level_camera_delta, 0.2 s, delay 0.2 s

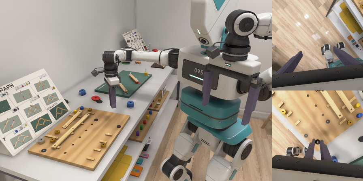R -133 543 975, -1 100 -1, -37 0 93, 20. L 265 335 556, 0 100 0, -57 0 82, 128. Base. Camera 1442, -1 43 90, 100 2 0

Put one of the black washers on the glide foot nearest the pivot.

R486501623501500499480 L500500500500500500500 B500500500
